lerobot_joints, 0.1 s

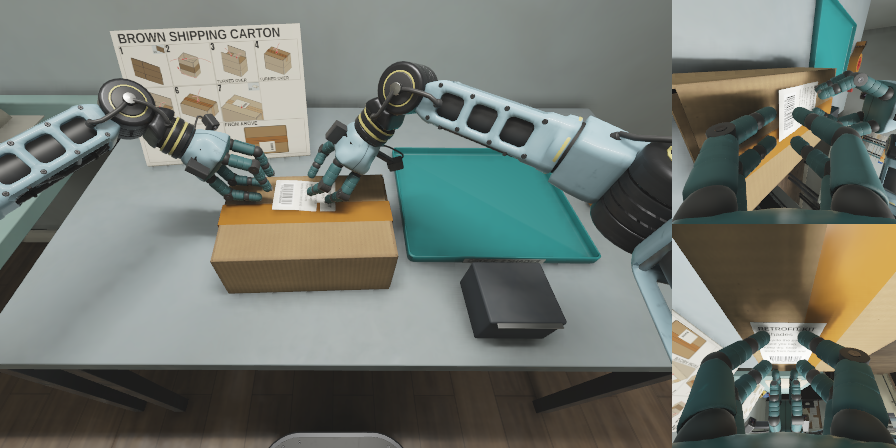R joints 85 24 -87 76 -70 64 45, 540 26 141, -2 57 -82, -100 -3 0, 27, tips 19 -22 131, 19 22 131, -19 22 131, -19 -22 131. L joints 75 52 -76 85 -58 66 -65, 536 135 149, 3 -74 -67, 2 -67 74, 16, tips 19 16 131, 19 -16 131, -19 -16 131, -19 15 131. Torso joints 616. Base. Head 0 52. Camera 128 1 549, 62 0 -79, 0 -100 0
{"right_j1.pos": 85.3, "right_j2.pos": 24.0, "right_j3.pos": -86.8, "right_j4.pos": 75.7, "right_j5.pos": -70.3, "right_j6.pos": 64.2, "right_j7.pos": 44.5, "right_grip.pos": 25, "right_thumb_x.pos": 18.5, "right_thumb_y.pos": -21.8, "right_thumb_z.pos": 131.2, "right_index_x.pos": 18.6, "right_index_y.pos": 21.8, "right_index_z.pos": 130.9, "right_middle_x.pos": -18.6, "right_middle_y.pos": 21.7, "right_middle_z.pos": 131.3, "right_ring_x.pos": -18.6, "right_ring_y.pos": -22.1, "right_ring_z.pos": 131.0, "left_j1.pos": 74.5, "left_j2.pos": 51.7, "left_j3.pos": -76.1, "left_j4.pos": 85.0, "left_j5.pos": -57.7, "left_j6.pos": 66.1, "left_j7.pos": -65.4, "left_grip.pos": 14, "left_thumb_x.pos": 18.5, "left_thumb_y.pos": 16.1, "left_thumb_z.pos": 130.9, "left_index_x.pos": 18.6, "left_index_y.pos": -15.8, "left_index_z.pos": 131.2, "left_middle_x.pos": -18.6, "left_middle_y.pos": -16.2, "left_middle_z.pos": 131.1, "left_ring_x.pos": -18.6, "left_ring_y.pos": 15.2, "left_ring_z.pos": 130.8, "t1.pos": 615.9, "forward.pos": 0.0, "left.pos": 0.0, "turn_left.pos": 0.0, "pan.pos": -0.1, "tilt.pos": 51.7}

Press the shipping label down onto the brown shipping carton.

{"right_j1.pos": 86.9, "right_j2.pos": 18.4, "right_j3.pos": -86.3, "right_j4.pos": 70.9, "right_j5.pos": -70.2, "right_j6.pos": 64.9, "right_j7.pos": 45.7, "right_grip.pos": 28, "right_thumb_x.pos": 18.6, "right_thumb_y.pos": -21.6, "right_thumb_z.pos": 131.2, "right_index_x.pos": 18.6, "right_index_y.pos": 26.2, "right_index_z.pos": 133.0, "right_middle_x.pos": -18.6, "right_middle_y.pos": 22.0, "right_middle_z.pos": 131.4, "right_ring_x.pos": -18.6, "right_ring_y.pos": -21.6, "right_ring_z.pos": 131.1, "left_j1.pos": 78.9, "left_j2.pos": 51.9, "left_j3.pos": -78.6, "left_j4.pos": 85.5, "left_j5.pos": -63.2, "left_j6.pos": 70.5, "left_j7.pos": -61.0, "left_grip.pos": 7, "left_thumb_x.pos": 18.5, "left_thumb_y.pos": 12.1, "left_thumb_z.pos": 130.9, "left_index_x.pos": 18.6, "left_index_y.pos": -11.8, "left_index_z.pos": 131.2, "left_middle_x.pos": -18.6, "left_middle_y.pos": -12.2, "left_middle_z.pos": 131.1, "left_ring_x.pos": -18.6, "left_ring_y.pos": 12.2, "left_ring_z.pos": 130.8, "t1.pos": 615.8, "forward.pos": 0.0, "left.pos": 0.0, "turn_left.pos": 0.0, "pan.pos": -0.1, "tilt.pos": 51.7}
